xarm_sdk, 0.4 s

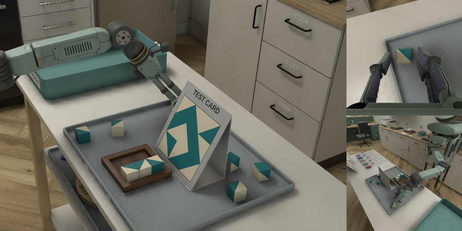R 966 246 84, 62 -17 -76, -26 -97 0, 52. Base. Camera 334 -933 828, 40 74 -53, 89 -46 4
arm.set_servo_cartesian([965.6, 245.6, 84.0, 180.0, -40.1, -14.8])
arm.set_gripper_position(371)
base.move(0.0, 0.0, 0.0)

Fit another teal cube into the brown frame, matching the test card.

arm.set_servo_cartesian([971.4, 243.7, 57.4, 179.9, -40.1, -14.8])
